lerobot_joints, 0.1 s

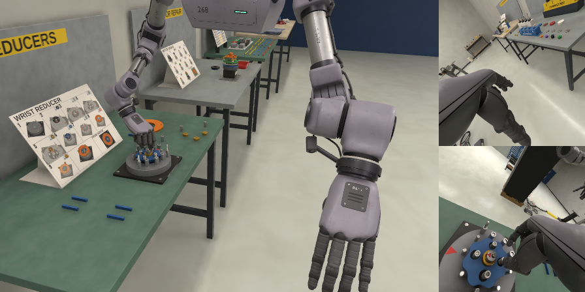R joints -45 34 117 66 -60 -86, 121 -296 110, -1 1 -100, 10 99 1, 11, tips 15 28 124, 22 65 126, 5 43 73, -11 40 66, -27 38 59. L joints 22 23 86 23 -72 -2, 592 425 300, 0 0 -100, -100 0 0, 96, tips 15 12 123, 26 -105 124, 5 -106 125, -16 -106 122, -40 -102 103. Torso joints 732. Base. Camera 1010 416 692, -81 -36 -46, -42 91 3
{"right_j1.pos": -45.1, "right_j2.pos": 34.1, "right_j3.pos": 116.8, "right_j4.pos": 66.0, "right_j5.pos": -60.4, "right_j6.pos": -86.3, "right_grip.pos": 12, "right_thumb_x.pos": 14.9, "right_thumb_y.pos": 27.7, "right_thumb_z.pos": 124.0, "right_index_x.pos": 22.1, "right_index_y.pos": 65.0, "right_index_z.pos": 125.6, "right_middle_x.pos": 5.0, "right_middle_y.pos": 43.2, "right_middle_z.pos": 73.2, "right_ring_x.pos": -11.3, "right_ring_y.pos": 40.1, "right_ring_z.pos": 65.7, "right_little_x.pos": -27.1, "right_little_y.pos": 37.9, "right_little_z.pos": 59.0, "left_j1.pos": 22.4, "left_j2.pos": 23.0, "left_j3.pos": 86.2, "left_j4.pos": 23.5, "left_j5.pos": -71.9, "left_j6.pos": -1.6, "left_grip.pos": 100, "left_thumb_x.pos": 15.0, "left_thumb_y.pos": 12.0, "left_thumb_z.pos": 123.1, "left_index_x.pos": 25.9, "left_index_y.pos": -105.4, "left_index_z.pos": 124.4, "left_middle_x.pos": 5.0, "left_middle_y.pos": -106.2, "left_middle_z.pos": 125.3, "left_ring_x.pos": -16.1, "left_ring_y.pos": -106.3, "left_ring_z.pos": 121.7, "left_little_x.pos": -39.7, "left_little_y.pos": -102.0, "left_little_z.pos": 103.2, "t1.pos": 731.6, "forward.pos": 0.0, "left.pos": 0.0, "turn_left.pos": 0.0}

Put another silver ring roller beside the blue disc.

{"right_j1.pos": -47.8, "right_j2.pos": 38.7, "right_j3.pos": 116.8, "right_j4.pos": 69.5, "right_j5.pos": -61.8, "right_j6.pos": -94.1, "right_grip.pos": 12, "right_thumb_x.pos": 15.0, "right_thumb_y.pos": 27.8, "right_thumb_z.pos": 124.0, "right_index_x.pos": 22.6, "right_index_y.pos": 65.0, "right_index_z.pos": 125.6, "right_middle_x.pos": 5.0, "right_middle_y.pos": 43.1, "right_middle_z.pos": 73.3, "right_ring_x.pos": -11.4, "right_ring_y.pos": 40.2, "right_ring_z.pos": 66.0, "right_little_x.pos": -27.2, "right_little_y.pos": 38.0, "right_little_z.pos": 59.5, "left_j1.pos": 22.3, "left_j2.pos": 23.0, "left_j3.pos": 86.2, "left_j4.pos": 23.4, "left_j5.pos": -71.9, "left_j6.pos": -1.5, "left_grip.pos": 100, "left_thumb_x.pos": 15.0, "left_thumb_y.pos": 12.0, "left_thumb_z.pos": 123.1, "left_index_x.pos": 25.9, "left_index_y.pos": -105.4, "left_index_z.pos": 124.4, "left_middle_x.pos": 5.0, "left_middle_y.pos": -106.2, "left_middle_z.pos": 125.3, "left_ring_x.pos": -16.1, "left_ring_y.pos": -106.3, "left_ring_z.pos": 121.7, "left_little_x.pos": -39.7, "left_little_y.pos": -102.0, "left_little_z.pos": 103.2, "t1.pos": 731.6, "forward.pos": -0.2, "left.pos": 0.1, "turn_left.pos": 0.0}
